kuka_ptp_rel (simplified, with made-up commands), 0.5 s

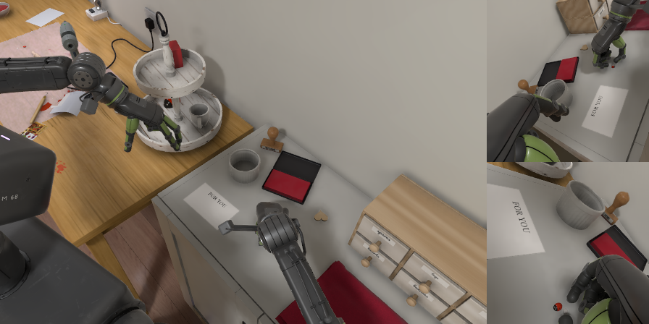R joints 40 49 -53 119 45 -65 30, 444 -135 841, -1 5 -100, 86 51 2, 6, tips 18 32 106, 18 63 107, 6 43 74, -10 40 66, -21 39 59. L joints 107 64 -102 117 108 -53 1, 416 167 1005, -14 -11 -98, -63 78 0, 96, tips 15 13 123, 24 -106 124, 7 -106 125, -10 -40 66, -21 -39 60. Torso joints 395. Camera 29 -353 1667, 54 36 -76, 55 -83 0

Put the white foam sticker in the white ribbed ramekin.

R: PTP_REL {A1 -0.28, A2 -0.24, A3 -0.19, A4 -1.07, A5 -0.17, A6 0.84, A7 -0.61}
R: GRIP(5.9)
